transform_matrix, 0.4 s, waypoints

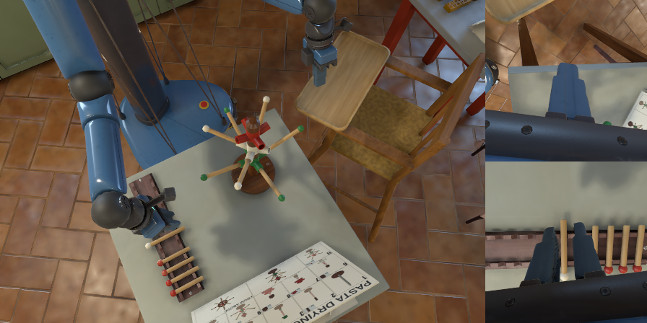R 475 -474 930, 23 27 -93, 92 -38 12, 20. L 626 57 978, 25 -17 -95, 77 -56 30, 0. Base. Camera 764 -556 1859, -21 31 -93, 86 50 -3
right matrix: 0.326 0.917 0.232 0.475 0.883 -0.383 0.271 -0.474 0.337 0.116 -0.934 0.930; gripper: 0.020
left matrix: 0.583 0.773 0.249 0.626 0.812 -0.560 -0.165 0.057 0.011 0.299 -0.954 0.978; gripper: 0.000
base: 0.000 0.000 0.000

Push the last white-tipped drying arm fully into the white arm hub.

right matrix: 0.502 0.846 0.181 0.451 0.794 -0.534 0.291 -0.515 0.343 -0.002 -0.939 0.852
left matrix: 0.583 0.773 0.249 0.626 0.812 -0.560 -0.165 0.057 0.012 0.299 -0.954 0.978
